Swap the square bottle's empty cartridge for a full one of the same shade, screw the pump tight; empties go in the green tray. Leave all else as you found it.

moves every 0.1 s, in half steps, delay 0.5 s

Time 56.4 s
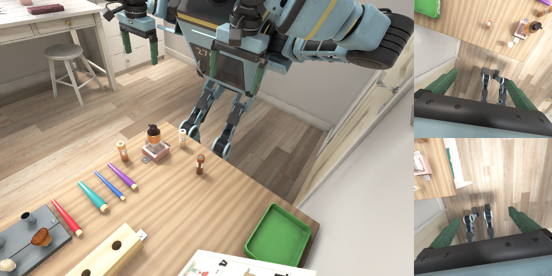C545 R447584423500600500417500555110e395543477 L519571371500600500416500554110e594536368

hold
B501498502
B504493508
B507486516
B511479523
B514473529
B516470533
B517468536
B518467537
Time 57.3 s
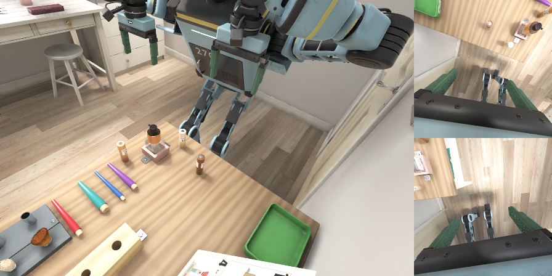C545 R447584422499600500416500554110e394543476 L520571371499600500415500553110e594536368

B518468536
B516471533
B513475528
B510480522
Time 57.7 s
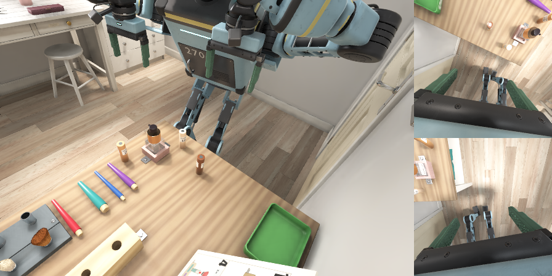C545 R440584416500600500411500546110e383543466 L517571372500600499411500545110e592536375

B507486515
B504493508
hold
hold
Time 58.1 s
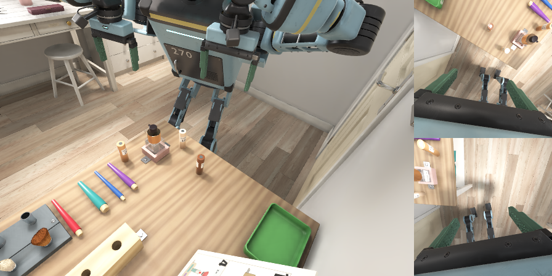C545 R433584407500600500407500537110e371543451 L514571372500600499406500535110e589536383

hold
hold
hold
hold
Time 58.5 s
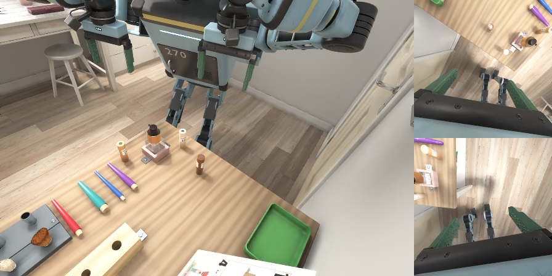C545 R430584404500600500406500533110e366543444 L513571372500600499405500532110e587536387

hold
R513502483500536500495 L507510483500504500491
R528506465500572500485 L513520466500508500474
R544508444500586500500e547478460 L521532446500510500500
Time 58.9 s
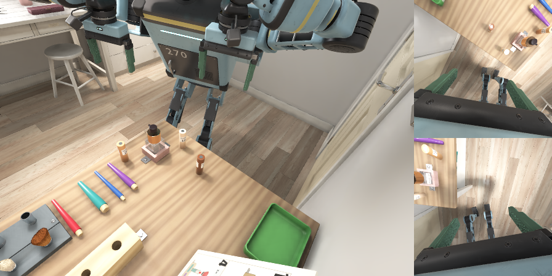C545 R431584404500600500406500533110e367543444 L513571372500600499405500532110e587536387

R554508432500588500491e561478451 L524540432500510500475
R559510426500588500500e570482447 L527544427500510500500
R559512426500586500490e572486451 L529544426500508500480
R560510425500588500500e579486453 L529542426500508500500
R560510423498588501491 L526538431500510500490
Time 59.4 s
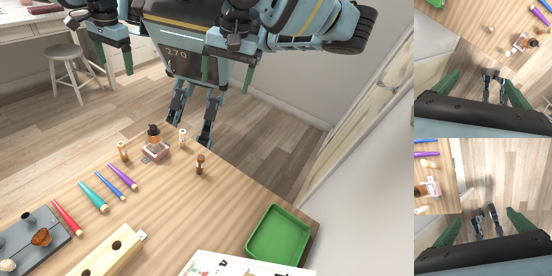C545 R434584401500600500417500556095e369541441 L515573368500600500406500534091e587538386

R560512423498586501500 L519532446500508500500
R560512423498588501491 L513522464
R559516426499588498500 L506510481497502499500
R556520431497586499500
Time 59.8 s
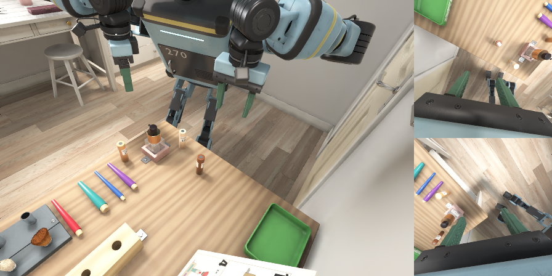C545 R446587385500600501469499595076e384537430 L520582353500600500409500541052e589544385

R544526444498586501500 L500500500
R531530461498584501500
R516528479500568500500
R506522494500546500500
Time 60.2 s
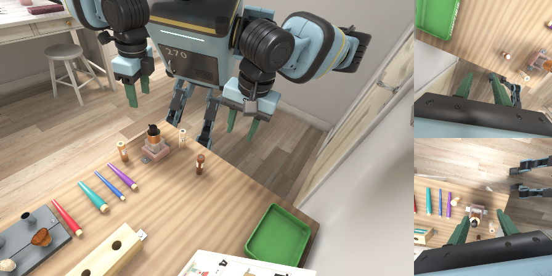C545 R458589369499600501534500594058e403537421 L525589341500600501411500546042e588548383

R500514500498524501500
R500508500
hold
R500502500
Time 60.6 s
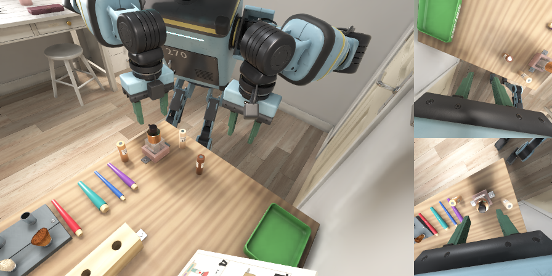C545 R468594357500600500583500555058e419541416 L525589340500600500411500546042e588548383

hold
hold
hold
R492518507500546500500e489492504
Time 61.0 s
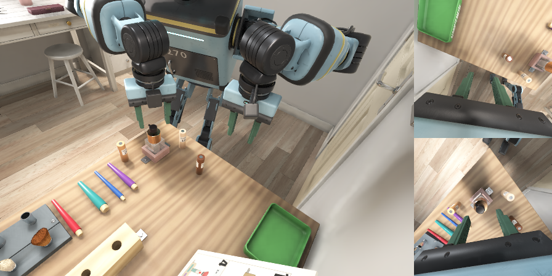C545 R469597356500600500594500535058e420542415 L525589340500600500411500546042e588548383

R486540515500592500500e480490505
R488558513502610499500e484502502
R496566506502606499494e497512497
R500554500500584500500
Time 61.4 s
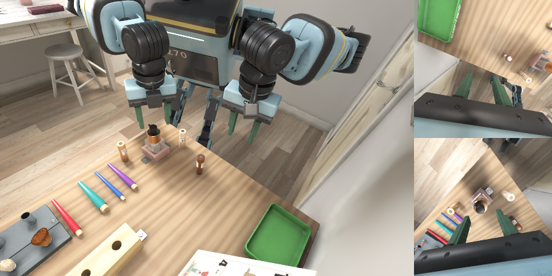C545 R469598356500600500593500536058e420542415 L525589340500600500411500546042e588548383

R503534501500558500475
R501516502500532500500
hold
hold
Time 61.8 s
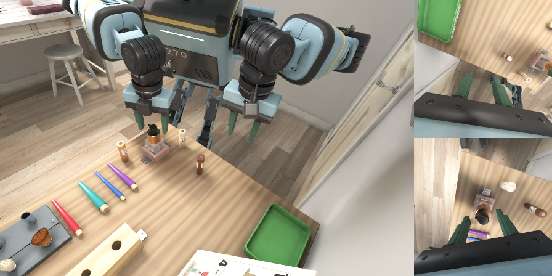C545 R467607358500600500596500473058e417541416 L525589341500600500411500546042e588548383

hold
hold
R498506501501458502500
R498506501501414502500
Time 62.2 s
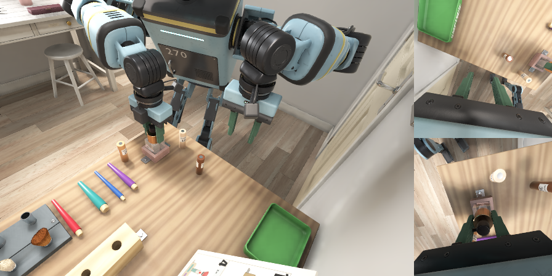C545 R467613358501600500580499440037e417543415 L525589341500600500411500546042e588548383

R498506501500394500500
R498506501500392500500
R498506501500392500500
R500506500500392500500
R501506502500392500500e495514498
R501506502499392498500
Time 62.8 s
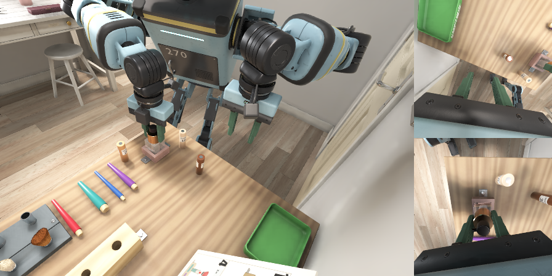C545 R467613358500600500594500466037e417544415 L525589341500600500411500546042e588548383

R501506502499392498500
R501506502501394497500
R503506501501392497500
R503506503501392497500e497510499
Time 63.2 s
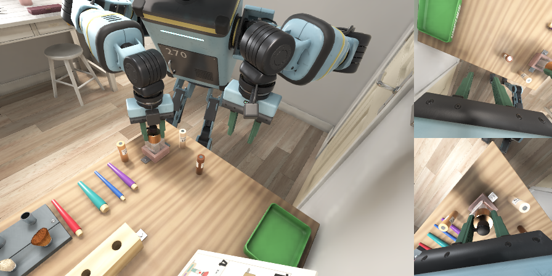C545 R467613358500600500591500542037e415548414 L525589341500600500411500546042e588548383

R503506503501392497500
R503506503502392499500
R503506503502392499500
R502506506503392497500
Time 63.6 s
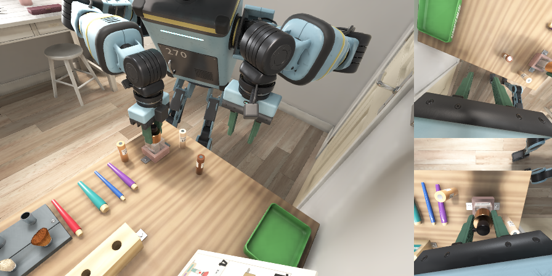C545 R466613358500600500535500594037e414550414 L525589340500600500411500546042e588548383

R502504506503392497500
R502504506504392499500
R502504506504392499500e498508501
R500504506504392499500
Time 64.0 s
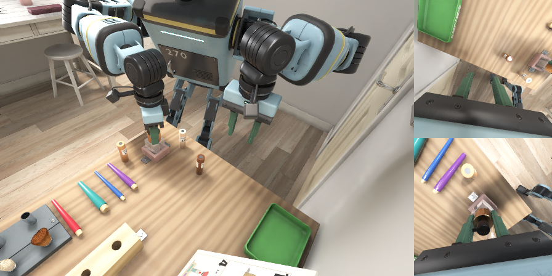C545 R466612358499600499459500591037e414552413 L525589340500600500411500546042e588548383

R500506506504392499500
R500506506504400501510
R500506506504436501509
hold
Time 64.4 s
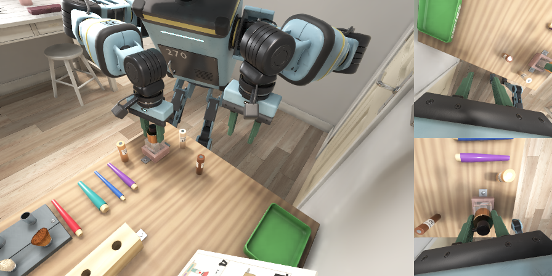C545 R467612357499600499407500536037e413555413 L525589340500600500411500546042e588548383

hold
R499498498500506500500
R500498500500544500500
R500498500500586500500
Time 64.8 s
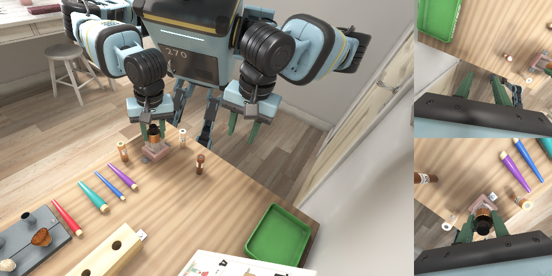C545 R467612358500600499408499461039e413556413 L525589340500600500411500546042e588548383

R498500501500606500500e500488500
R498500501501610502500
R500500500501610502500
R502500499500610500500
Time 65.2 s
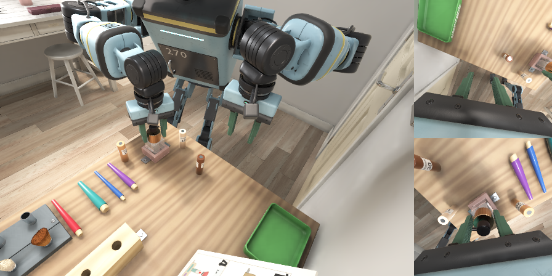C545 R467613358500600500411500454046e413557413 L525589340500600500411500546042e588548383

R500500500500610500500
R500500500500610500500
R500500500500610500500e504484501
R500500500501610502500
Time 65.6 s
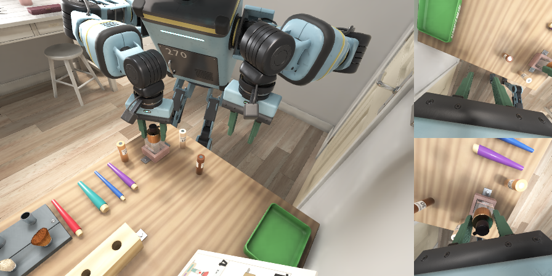C545 R467613358500600500403499524046e413555413 L525589340500600500411500546042e588548383

R500500500501610502500
R501502502500610500500
R500500500500610500500
R500500500501610502500
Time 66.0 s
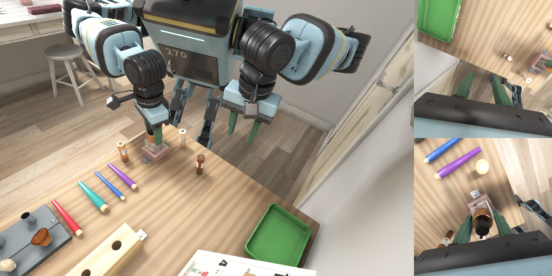C545 R467613358500600500451500587046e413554413 L525589340500600500411500546042e588548383

R500500500501610502500e506482504
R500500500498610501500
R500498500498610501500
R500498500500610500500
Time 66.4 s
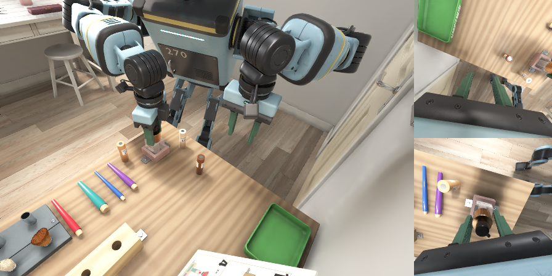C545 R467613358500600501531499595046e414551413 L525589340500600500411500546042e588548383

R500500500503610501500
R499500498501610502500
R500500500500610500500e512476504
R500500500500610500500
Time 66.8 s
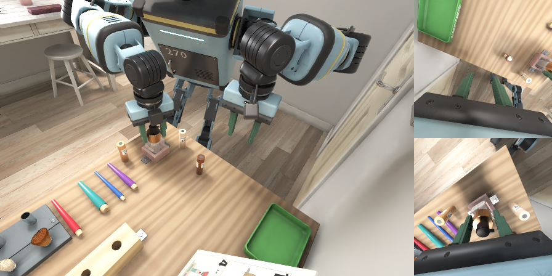C545 R467613358500600500591500542046e415547414 L525589340500600500411500546042e588548383

R500500500501608502500
R500500500501610502500
R500500500500610500500
R500500500500602500500
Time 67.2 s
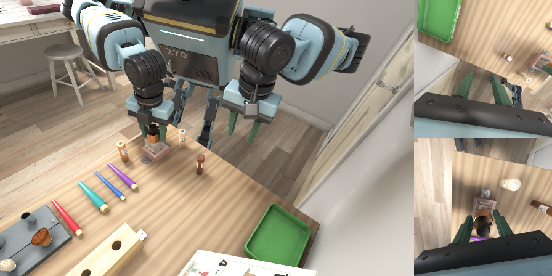C545 R467613358500600500592500462046e416545415 L525589340500600500411500546042e588548383

R500500500500564500500
R500500500501524502500
hold
R500500500500500500482
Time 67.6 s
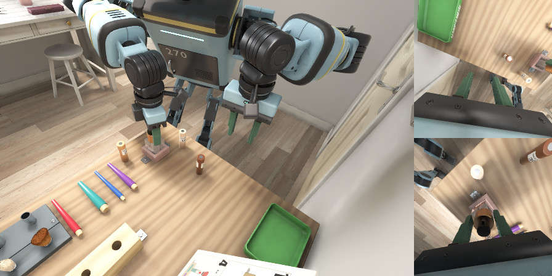C545 R467613358500600500535500406046e419540416 L525589340500600500411500546042e588548383

hold
hold
hold
hold
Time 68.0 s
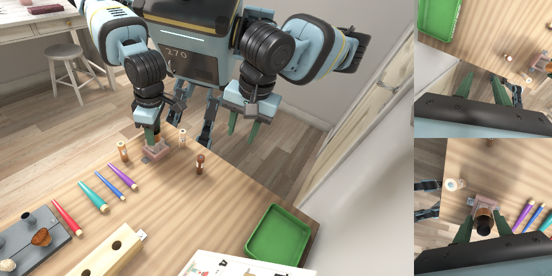C545 R467613358500600500486500401046e421538416 L525589340500600500411500546042e588548383

hold
R500500500500454500500
R500500500500408500500
R501500502499392498500
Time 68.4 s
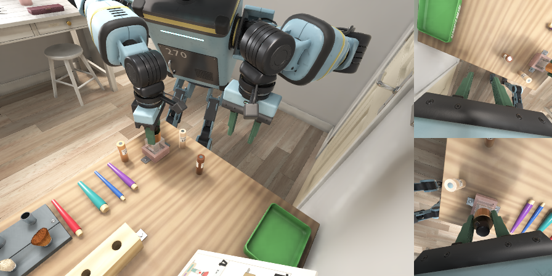C545 R467613358500600500486500401037e421538416 L525589340500600500411500546042e588548383

R501500502499390498500
R501500502502390499500
R501500502502390499500
R501500502501390497500e494512496
R501500502501390497500
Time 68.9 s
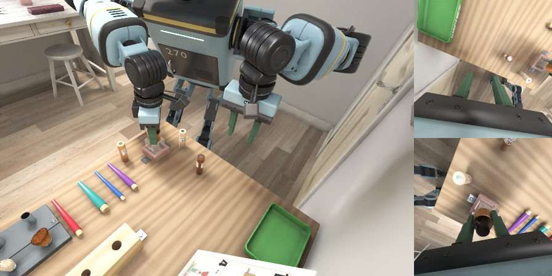C545 R467613358499600500519500402037e420540416 L525589340500600500411500546042e588548383

R501500502502388499500
R501500502502388499500
R501500502502390499500
R501498502501390497500
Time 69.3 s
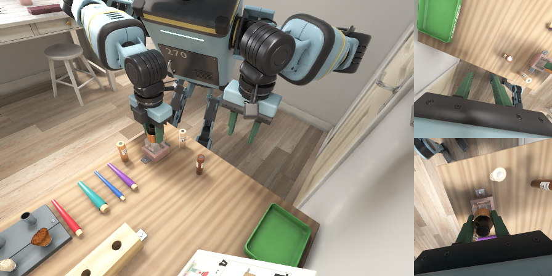C545 R467613358499600500585500447037e417544415 L525589340500600500411500546042e588548383

R501498502502390499500
R501498502502390499500
R501498502502390499500
R499498503502390499500e497510499
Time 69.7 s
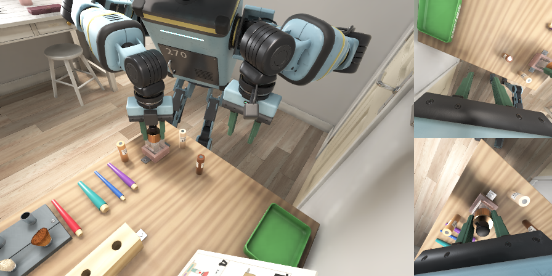C545 R467613358499600499596501527037e415547414 L525589340500600500411500546042e588548383

R499498503502390499500
R499498503502390499500
R499498503503390501500
R499498503503390501500e504504499
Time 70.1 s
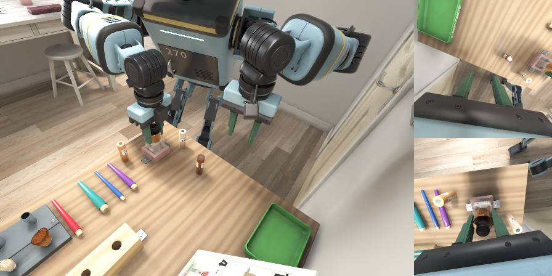C545 R467613358500600499546501589037e414550414 L525589340500600500411500546042e588548383

R499498503503390501500
R499498503500390500500
R499500503500390500500
R499500503503390501500
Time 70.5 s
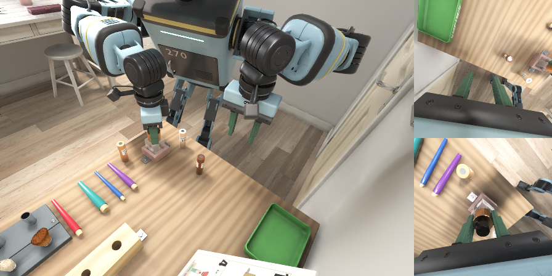C545 R467613358500600499466501594037e413553413 L525589340500600500411500546042e588548383

R498500501503388501500
R498500501500398500510
R499498503500436500509
R500498500500476500500
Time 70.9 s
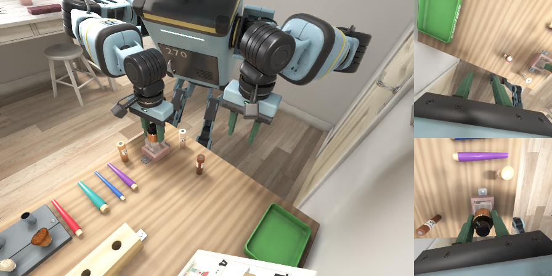C545 R467612358500600500408500539037e413555413 L525589340500600500411500546042e588548383

R502500499
R502502499501508502500
R500500500501546502500
R500500500500588500500e501488502 Le500502500
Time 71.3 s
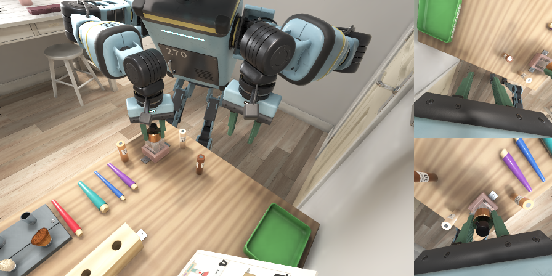C545 R467612358500600500408500461041e412557413 L525589340500600500411500546042e588548383

R500500500500608500500
R500500500500610500500
R500498500500610500500
R498500501501610502500
